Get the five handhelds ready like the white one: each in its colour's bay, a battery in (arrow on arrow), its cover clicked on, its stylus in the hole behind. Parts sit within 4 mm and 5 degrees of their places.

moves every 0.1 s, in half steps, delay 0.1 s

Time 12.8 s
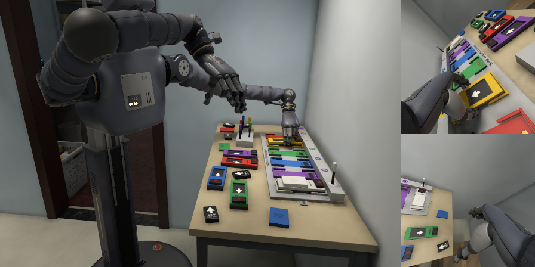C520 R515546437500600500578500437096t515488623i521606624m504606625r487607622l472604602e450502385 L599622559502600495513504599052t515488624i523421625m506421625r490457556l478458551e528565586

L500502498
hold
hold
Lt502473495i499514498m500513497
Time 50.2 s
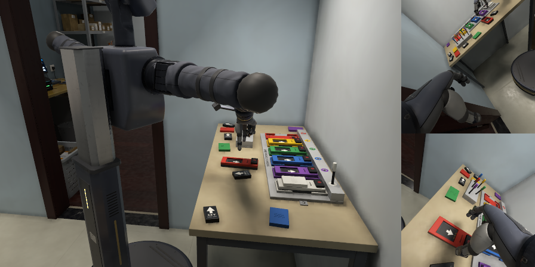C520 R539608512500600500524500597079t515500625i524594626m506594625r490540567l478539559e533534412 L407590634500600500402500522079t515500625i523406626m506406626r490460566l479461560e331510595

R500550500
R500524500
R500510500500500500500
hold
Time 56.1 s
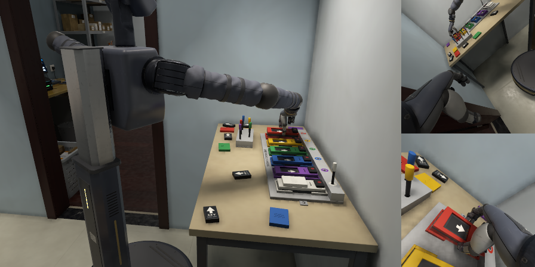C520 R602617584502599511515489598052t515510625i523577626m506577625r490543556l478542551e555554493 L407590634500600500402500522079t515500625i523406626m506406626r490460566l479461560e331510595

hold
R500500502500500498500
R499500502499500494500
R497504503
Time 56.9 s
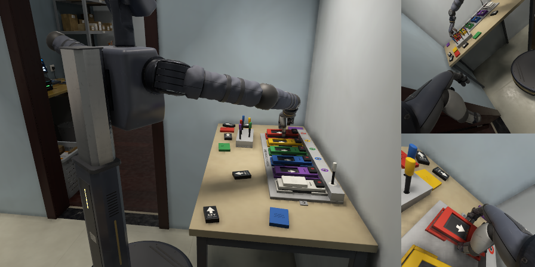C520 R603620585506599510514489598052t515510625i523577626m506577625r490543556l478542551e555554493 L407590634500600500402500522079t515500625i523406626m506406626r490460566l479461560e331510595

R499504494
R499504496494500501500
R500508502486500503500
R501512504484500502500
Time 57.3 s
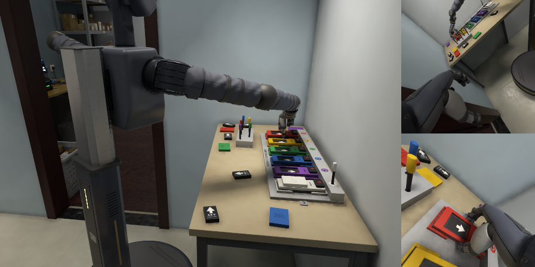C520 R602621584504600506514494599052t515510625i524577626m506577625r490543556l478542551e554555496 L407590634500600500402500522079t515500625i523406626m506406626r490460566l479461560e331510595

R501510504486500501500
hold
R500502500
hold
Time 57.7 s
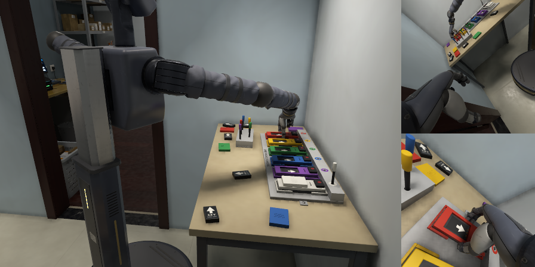C520 R602622585504600500514500599052t515510625i524577626m506577625r490543556l478542551e553554501 L407590634500600500402500522079t515500625i523406626m506406626r490460566l479461560e331510595

hold
Rt501528495i499486497m500485495
R500500500t500510500i500495500m500495499
Rt500499500i500501500m500501500
R500496500t500498500i500502500m500502500
R500490500t500498500i500503500m500503500
R500480500t500497500i500504500m500504500
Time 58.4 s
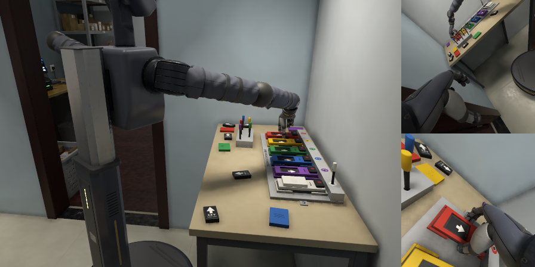C520 R602622585504600500514500599056t515507625i524578626m506578626r490543556l478542551e553554501 L407590634500600500402500522079t515500625i523406626m506406626r490460566l479461560e331510595

R500456500t500492500i500512500m500512500r500498504l500499501
R498430500i500513500m500514500r500499504l501498505
R495410497r500498507l500499504e519444477
R490402494t500499500l500499502e518438471
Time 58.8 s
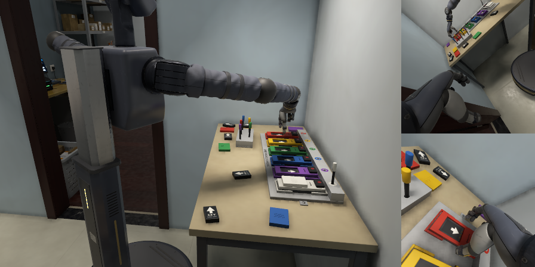C520 R603612585504600500514500599075t515500625i524590626m506590626r490541559l478540553e555549497 L407590634500600500402500522079t515500625i523406626m506406626r490460566l479461560e331510595

R472410484500500502500m500501500r500499505l500500502
R451428477499500504500t500501500r500500502l500500503
R442456471499500504500r500500502l501500502
R442482471501500504500l501500502
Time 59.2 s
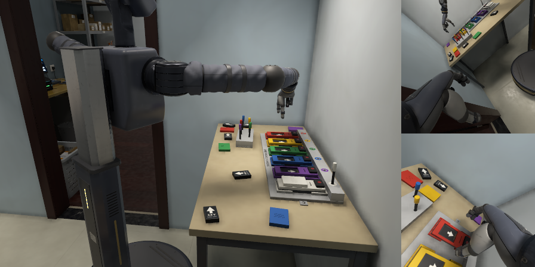C520 R595591581502600500514500599079t515499625i524593626m506594626r490540565l478540558e559536484 L407590634500600500402500522079t515500625i523406626m506406626r490460566l479461560e331510595

R458496479501500504500
R479500489
R491504496l500499501
R498504500
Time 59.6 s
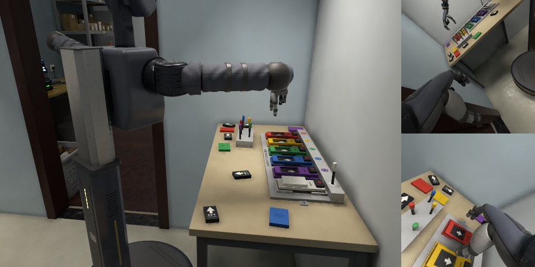C520 R587590577501600500514500599079t515500625i524593626m506594626r490540566l479540559e560535478 L407590634500600500402500522079t515500625i523406626m506406626r490460566l479461560e331510595

hold
hold
hold
B500500498
B500500492
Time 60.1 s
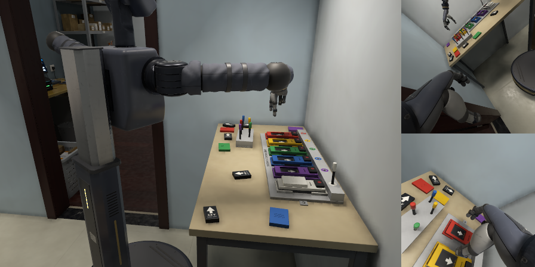C520 R587590577500600500514500599079t515500625i524593626m506594626r490540566l479539560e560535478 L407590634500600500402500522079t515500625i523406626m506406626r490460566l479461560e331510595

B500500483
B500500473
R503502495 L504500499 B500500464
B500500456
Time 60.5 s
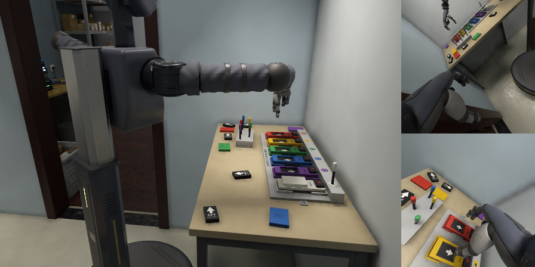C520 R591590567500600500520500598079t515500625i524593626m506594626r490540566l479539560e558535468 L415590635500600500404500528079t515500625i523406626m506406626r490460566l479461560e338510602

B500500449
B500500443
R500502498 B500500437
L501502498 B500500431
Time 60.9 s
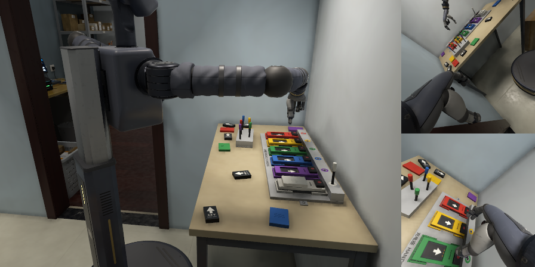C520 R599590543500600500534500594079t515500625i524593626m506594626r490540566l479539560e553535452 L435590635500600500409500541079t515500625i523406626m506406626r490460566l479461560e352510612

B500500427
B500500423
R500502498 L500502500 B500500421
B500500419
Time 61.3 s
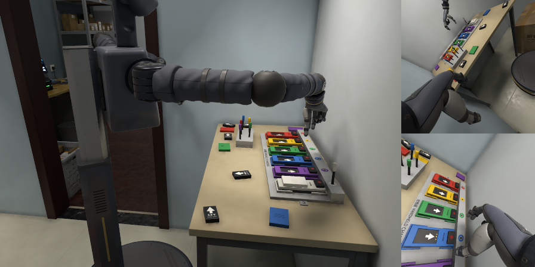C520 R605590504500600500554500584079t515500625i524593626m506594626r490540566l479539560e540535424 L465590629500600500420500560079t515500625i523406626m506406626r490460566l479461560e379510625

B500500419
B500500420
B500500422
B500500424
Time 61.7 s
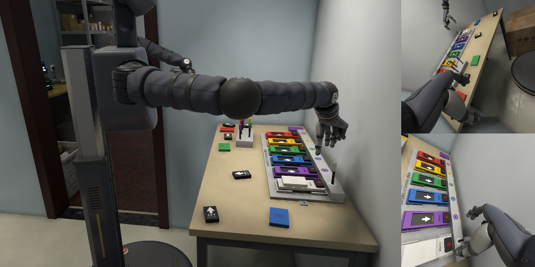C520 R600590459500600500573500569079t515500625i524593626m506594626r490540566l479539560e518535398 L496590615500600500437500578079t515500625i523406626m506406626r490460566l479461560e411510633

B500500428
B500500433
B500500439
B500500445
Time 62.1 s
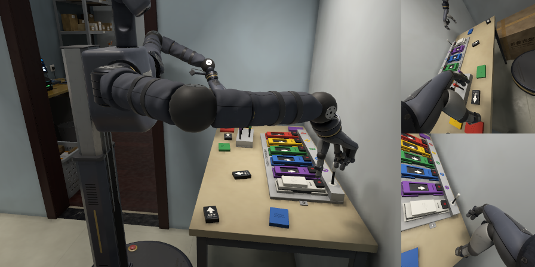C520 R585590417500600500587500549079t515500625i524593626m506594626r490540566l479539560e488535377 L522590594500600500458500591079t515500625i523406626m506406626r490460566l479461560e447510631

R500500502 B500500452
B500500460
L499502502 B500500468
R500502502 B500500476
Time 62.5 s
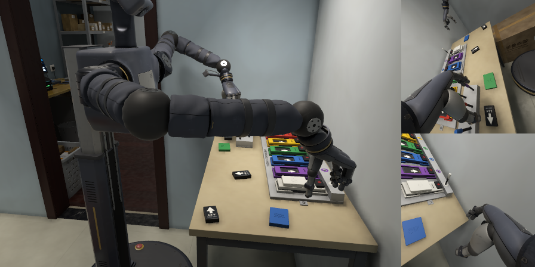C520 R574590397500600500593500537079t515500625i524593626m506594626r490540566l479539560e475535371 L533590581500600501470500595079t515500625i523406626m506406626r490460566l479461560e461510628

R501502504 B500500485
R501502504 L499502502
hold
hold
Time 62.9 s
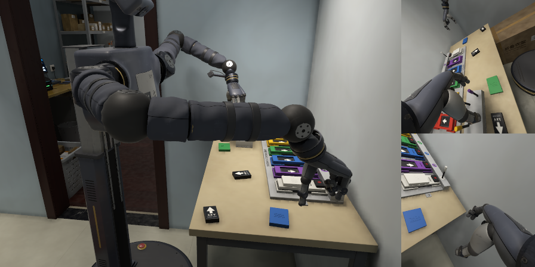C520 R568590390500600500595500533079t515500625i524593626m506594626r490540566l479539560e468535369 L537590576500600501475500597079t515500625i523406626m506406626r490460566l479461560e467510626

hold
hold
hold
L501502494500504500500t500503500i501497500m500497500
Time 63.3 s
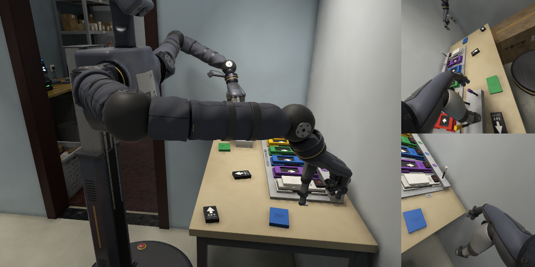C520 R569590391500600500594500533079t515500625i524593626m506594626r490540566l479539560e469535369 L537590576500600500475500597079t515500625i523406626m506406626r490460566l479461560e467510626

L501502485500508500500
L499502461500520500500
L499502434500536500500
L501502411500548500500
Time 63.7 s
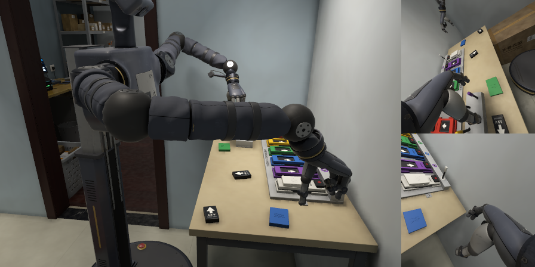C520 R569590391500600500594500533079t515500625i524593626m506594626r490540566l479539560e469535369 L537590572500600500482500598085t515503625i524403626m506403626r490460566l479461560e470513627

L501502401500554500500
L501504399498556500500
L502504395500558500500e605668442
L504500386500560500500e618640410
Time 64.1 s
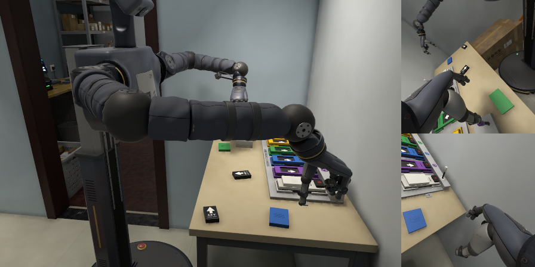C520 R569590391500600500594500533079t515500625i524593626m506594626r490540566l479539560e469535369 L537590552500600500522500598085t515503625i524403626m506403626r490460566l479461560e486540625

L502498372500566500500e627610379
L499502365500572502500e625580359
L500502362500574500500e614546347
L499502365500574500500e601502353
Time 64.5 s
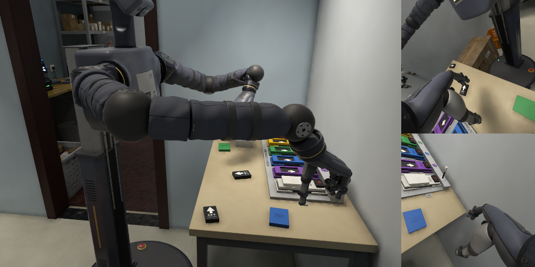C520 R569590391500600500594500533079t515500625i524593626m506594626r490540566l479539560e469535369 L538590521500600500571500571085t515503625i524403626m506403626r490460566l479461560e518567592

L498502371500570500500e588462362
L499506383500562500500e569444377
L500524412498548500500e542462402
L500548440498534500500e518492430
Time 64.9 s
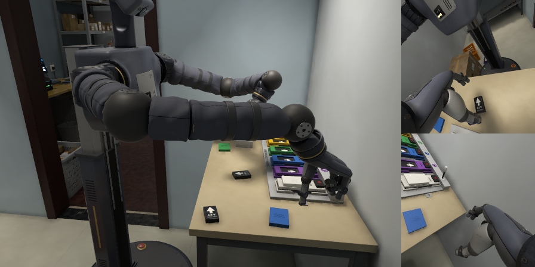C520 R569590391500600500594500533079t515500625i524593626m506594626r490540566l479539560e469535369 L538591494500600501596500527085t515503625i524403626m506403626r490460566l479461560e534558565

L499576469498518499500
L500594490500506498500
L500596500
L500580500
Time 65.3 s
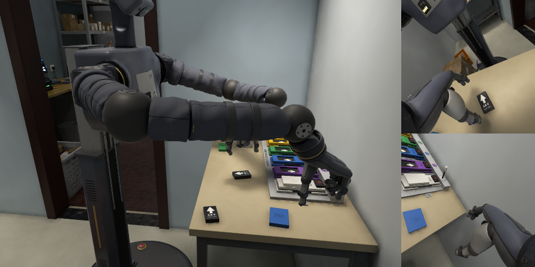C520 R569590391500600500594500533079t515500625i524593626m506594626r490540566l479539560e469535369 L538606488500600501599500516085t515503625i524403626m506403626r490460566l479461560e533563559

L498552500
L498526500
L500510500
hold
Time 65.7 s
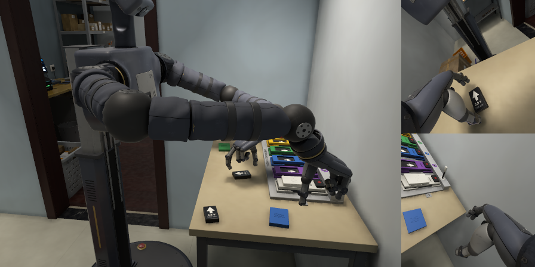C520 R569590391500600500594500533079t515500625i524593626m506594626r490540566l479539560e469535369 L538618488500600501599500516085t515503625i524403626m506403626r490460566l479461560e531568559

hold
L498508500t500496500i500503500m500504500
L498518500
L499530502t500496500i500503500m500504500
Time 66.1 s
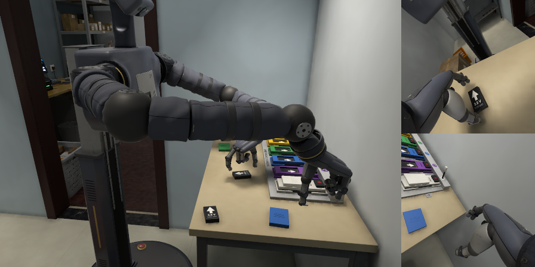C520 R569590391500600500594500533079t515500625i524593626m506594626r490540566l479539560e469535369 L538620488500600500599500516079t515500625i524406626m506406626r490460566l479461560e531569559

L499534502498500500500t500496500i500503500m500504500
L498532500i500503500m500504500
L500524500t500497500i500503500m500505500
L500512500t500497500i500503500m500505500
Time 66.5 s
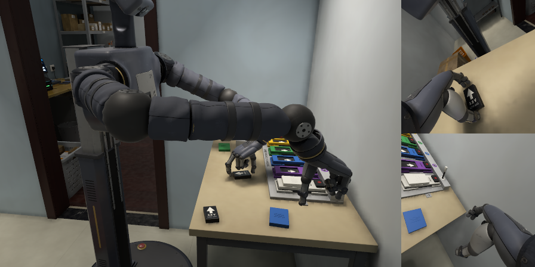C520 R569590391500600500594500533079t515500625i524593626m506594626r490540566l479539560e469535369 L537626488500600500599500516072t515496625i524409626m506410626r490460566l479461560e530571559

Lt500497500i500503500m500505500
Lt500497500i500503500m500505500
Lt500497500i500503500m500505500
L500502500t500497500i500503500m500501500
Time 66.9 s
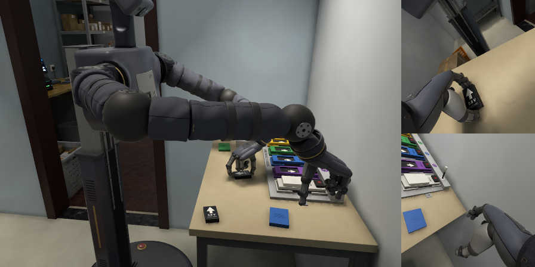C520 R569590391500600500594500533079t515500625i524593626m506594626r490540566l479539560e469535369 L538626488500600500599500516064t515493625i524413626m506416626r490460566l479461560e529572558

Lt500501500i500503500
Li500504500
hold
Li500504500
Lt500495500i500501500m500503499
Lt501481499i499507499m500509498r500499498l500500498
